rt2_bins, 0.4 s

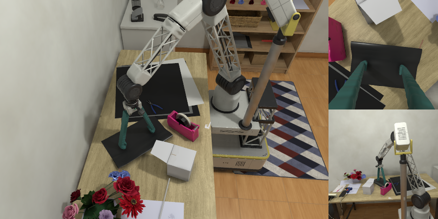R 636 442 17, 0 0 -100, 78 63 0, 170. Camera 415 1228 1206, 5 -65 -76, -100 -7 0

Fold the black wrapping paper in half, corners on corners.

0 125 136 128 128 128 128 27
